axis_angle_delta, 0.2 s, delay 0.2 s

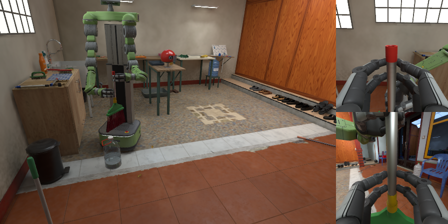R 494 159 835, 18 98 -2, 98 -18 2, 15, tips 18 -15 146, 18 16 146, -18 15 146, -18 -16 146. L 495 171 979, 42 -91 1, -91 -42 -1, 13, tips 18 13 146, 18 -16 145, -18 -15 146, -18 14 146. Base. Camera 2042 802 1347, -92 -9 -39, -11 99 2

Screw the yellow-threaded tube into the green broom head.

right position: 0.7 -0.7 -0.2; rotation: 0.82 0.57 0.01 0.7; gripper: 0.0; thumb: 0.0 2.4 -1.3; index: 0.0 -3.5 -2.1; middle: 0.0 -3.5 -2.0; ring: 0.0 3.6 -2.1
left position: 0.8 -0.8 -0.2; rotation: 0.71 0.70 -0.07 0.7; gripper: 0.0; thumb: 0.0 -2.5 -1.3; index: 0.0 3.4 -1.9; middle: 0.0 3.6 -2.1; ring: 0.0 -3.5 -2.1
base: 0.1 0.0 -0.2
